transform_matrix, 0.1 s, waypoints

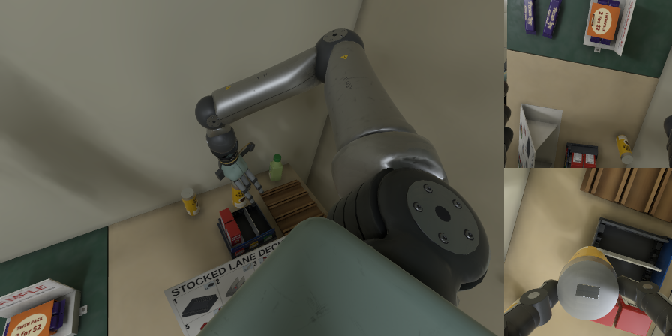R 463 -353 225, 2 -21 -98, -100 -5 -1, 43, tips 0 -31 145, 23 83 143, 0 29 146, -23 84 142. L 540 242 517, 0 0 -100, 97 -26 0, 126, tips 0 76 145, 23 -74 147, 0 -74 147, -23 -74 147. Base. Head -46 47. Camera 111 -58 799, 47 -48 -74, -72 -70 0
right matrix: 0.043 -0.999 0.017 0.463 -0.976 -0.046 -0.211 -0.353 0.212 -0.008 -0.977 0.225; gripper: 0.043; thumb: 0.000 -0.031 0.145; index: 0.023 0.083 0.143; middle: 0.000 0.029 0.146; ring: -0.023 0.084 0.142
left matrix: 0.255 0.967 -0.003 0.540 0.967 -0.255 -0.003 0.242 -0.004 -0.002 -1.000 0.517; gripper: 0.126; thumb: 0.000 0.076 0.145; index: 0.023 -0.074 0.147; middle: 0.000 -0.074 0.147; ring: -0.023 -0.074 0.147
base: 0.000 0.000 0.000
head: -0.798 0.827

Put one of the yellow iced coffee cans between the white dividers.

right matrix: -0.016 -1.000 -0.008 0.448 -0.978 0.017 -0.208 -0.338 0.209 0.005 -0.978 0.222; gripper: 0.028; thumb: 0.000 -0.013 0.140; index: 0.023 0.084 0.142; middle: 0.000 0.002 0.137; ring: -0.023 0.081 0.143
left matrix: 0.256 0.967 -0.003 0.541 0.967 -0.256 -0.003 0.241 -0.004 -0.003 -1.000 0.517
head: -0.790 0.825
